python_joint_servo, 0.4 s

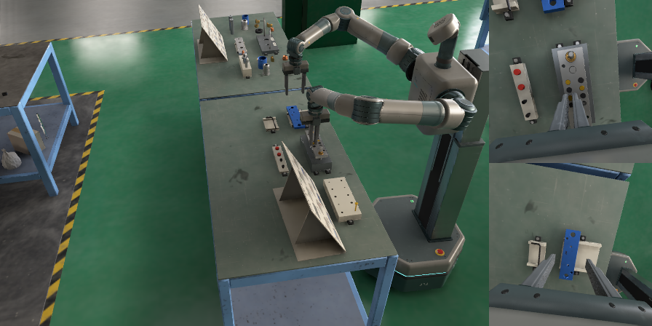R joints 117 49 -119 93 -73 81 -55, 635 -361 163, 0 0 -100, -100 -6 0, 76. L joints 106 13 -112 92 -74 72 -14, 608 8 99, 0 0 -100, -100 -4 0, 11. Torso joints 681. Base. Camera 1010 1671 1360, -3 -78 -63, -100 8 -5
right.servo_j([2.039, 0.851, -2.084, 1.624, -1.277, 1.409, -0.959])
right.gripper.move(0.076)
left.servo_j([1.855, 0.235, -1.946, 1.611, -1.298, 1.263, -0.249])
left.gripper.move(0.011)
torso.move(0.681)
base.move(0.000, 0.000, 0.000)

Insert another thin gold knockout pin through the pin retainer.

right.servo_j([2.040, 0.850, -2.084, 1.625, -1.277, 1.409, -0.957])
left.servo_j([1.937, 0.365, -1.918, 1.715, -1.258, 1.324, -0.279])
left.gripper.move(0.026)
